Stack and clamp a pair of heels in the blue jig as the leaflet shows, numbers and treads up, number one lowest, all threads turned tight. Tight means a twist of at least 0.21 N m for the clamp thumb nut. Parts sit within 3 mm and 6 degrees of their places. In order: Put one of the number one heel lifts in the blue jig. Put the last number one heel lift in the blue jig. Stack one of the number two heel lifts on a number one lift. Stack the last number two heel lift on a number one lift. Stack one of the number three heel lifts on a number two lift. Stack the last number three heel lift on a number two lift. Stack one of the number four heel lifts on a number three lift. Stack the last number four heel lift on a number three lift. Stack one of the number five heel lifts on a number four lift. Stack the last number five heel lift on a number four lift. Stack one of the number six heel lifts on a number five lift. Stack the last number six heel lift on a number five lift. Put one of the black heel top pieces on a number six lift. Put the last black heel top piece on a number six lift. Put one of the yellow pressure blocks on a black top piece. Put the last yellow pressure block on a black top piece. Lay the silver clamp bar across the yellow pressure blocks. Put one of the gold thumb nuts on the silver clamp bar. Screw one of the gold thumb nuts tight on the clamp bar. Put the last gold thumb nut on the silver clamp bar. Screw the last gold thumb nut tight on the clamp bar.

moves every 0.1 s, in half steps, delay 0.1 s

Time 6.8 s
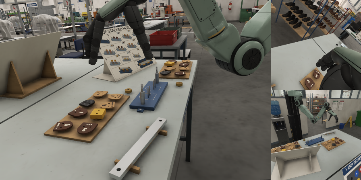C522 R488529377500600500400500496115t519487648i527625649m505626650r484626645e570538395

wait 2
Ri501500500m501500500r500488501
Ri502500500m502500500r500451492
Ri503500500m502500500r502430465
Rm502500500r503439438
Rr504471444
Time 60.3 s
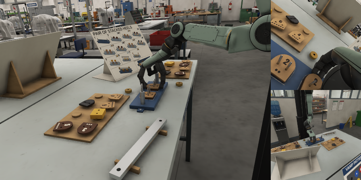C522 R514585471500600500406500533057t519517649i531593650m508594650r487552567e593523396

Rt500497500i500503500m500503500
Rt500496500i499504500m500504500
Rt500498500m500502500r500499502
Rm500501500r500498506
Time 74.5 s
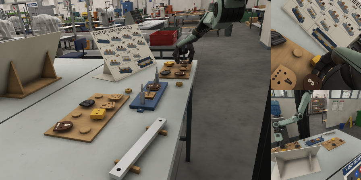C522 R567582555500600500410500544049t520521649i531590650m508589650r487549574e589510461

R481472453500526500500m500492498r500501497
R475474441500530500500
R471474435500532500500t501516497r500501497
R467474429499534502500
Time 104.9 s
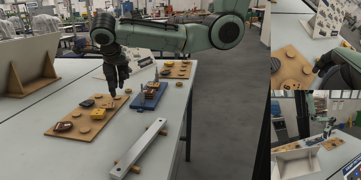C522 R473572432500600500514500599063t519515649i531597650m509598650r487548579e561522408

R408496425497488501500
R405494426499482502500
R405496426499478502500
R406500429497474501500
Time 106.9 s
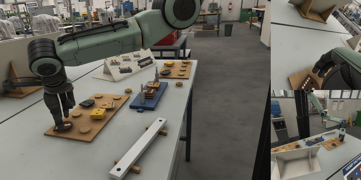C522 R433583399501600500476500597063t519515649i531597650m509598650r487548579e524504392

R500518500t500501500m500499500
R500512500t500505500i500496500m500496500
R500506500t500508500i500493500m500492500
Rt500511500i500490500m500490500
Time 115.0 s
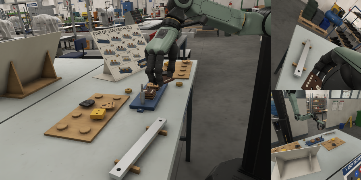C522 R521558417500600500432500426048t519523649i531590650m508589649r487552567e621522447

B478500500
B487500500
hold
hold
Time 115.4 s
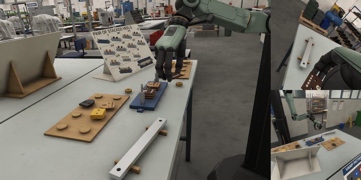C522 R528558425500600500432500426048t519523649i531590650m508589649r487552567e628522454

hold
hold
hold
hold
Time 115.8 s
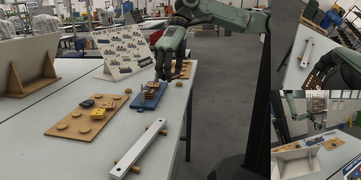C522 R528558424500600500432500426048t519523649i531590650m508589649r487552567e628522454

hold
hold
R496502520500498500500
R494506543500494500500
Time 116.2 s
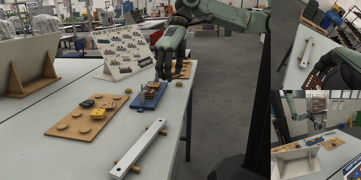C522 R528558424500600500432500426048t519523649i531590650m508589649r487552567e628522454

R489520567500488500500
R483534584500480500500
R475540587500468500500
R470542581501460498500
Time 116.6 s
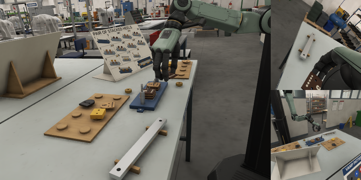C522 R526563438499600500440500420048t519523649i531590650m508589649r487552567e624521458

R468530584503456499500
R470510594502456501500
R477498593500466500500
R486496583500478500500
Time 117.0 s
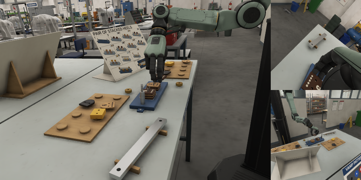C522 R519569458500600500469500405048t519523649i531590650m508589649r487552567e607515466

R494506559503488499500
R499520528503494499500
R499520506
R499508502
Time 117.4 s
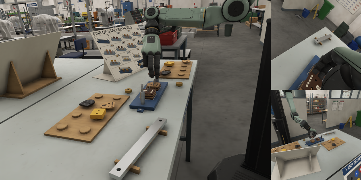C522 R517571471500600499480499402048t519523649i531590650m508589649r487552567e599509473

hold
hold
R500500500
R494504499500502500500
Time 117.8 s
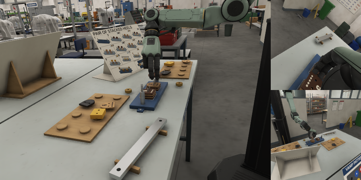C522 R517572471500600500480500402048t519523649i531590650m508589649r487552567e599509473

R489508500500504500500
R491510500500504500500
R496510500502504501500
R498506499
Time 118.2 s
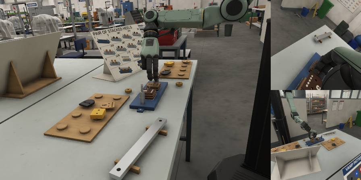C522 R515574471500600500478500402048t519523649i531590650m508589649r487552567e597509474

hold
R500500500
hold
hold
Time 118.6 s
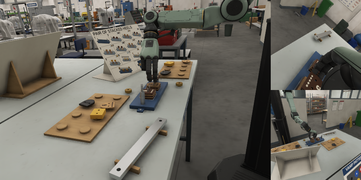C522 R515575471500600501477501403048t519523649i531590650m508589649r487552567e598509473

R500502500497500501500
R500504500
R500508500
R500510500
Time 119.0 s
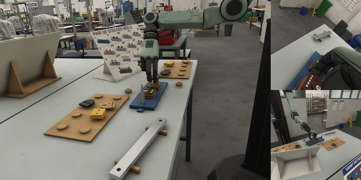C522 R515575471499600500477499403048t519523649i531590650m508589649r487552567e598509474

R500512500
R500512500
R500514500
R500516500
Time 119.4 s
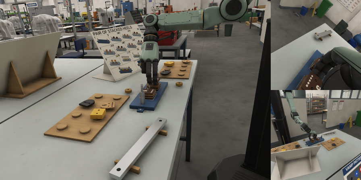C522 R515578471500600500477499403048t519523649i531590650m508589649r487552567e597508474

R500516500
R500516500
R500512500
R500506500t502511499i499493499m500496500
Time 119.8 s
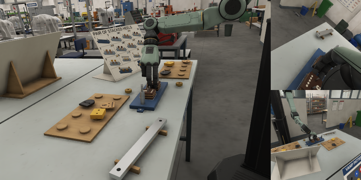C522 R515582471500600500477499403048t519523649i531590650m508589649r487552567e596508474

Rt501504500i500498500m500499500
Rt500499500i500501500m500501500
R500502500
Rt500499500i500501500m500501500
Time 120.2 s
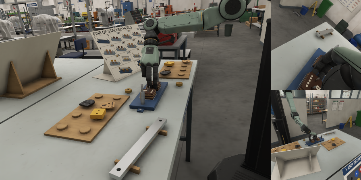C522 R515582471499600500477500403050t519521649i531592650m508590650r487552567e596508474

Ri500501500m500501500
Rt500498500i500503500m500503500
Rt500498500m500503500
Ri500501500m500502500
